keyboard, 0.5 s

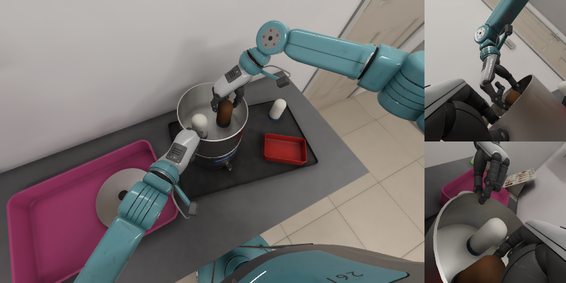R 51 475 354, 0 100 0, -96 0 -29, 28, tips 15 17 124, 15 75 126, 6 45 63. L -27 467 233, 23 79 56, -30 61 -73, 0, tips 16 -40 123, 17 -55 125, 7 -45 63. Base. Camera 707, 2 90 44, 100 -2 0

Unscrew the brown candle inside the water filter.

R> f2 e29 z5 thumb 0 -10 1 index -1 11 1 L> thumb 1 1 1
